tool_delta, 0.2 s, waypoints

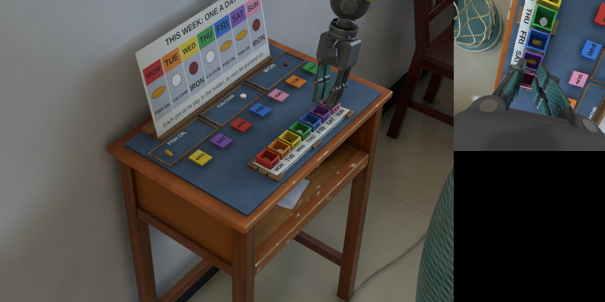R 220 1066 1391, -16 97 -20, -77 1 64, 23. Camera 1929, -1 66 75, 100 1 0

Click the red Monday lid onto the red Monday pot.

R508505496500500500527
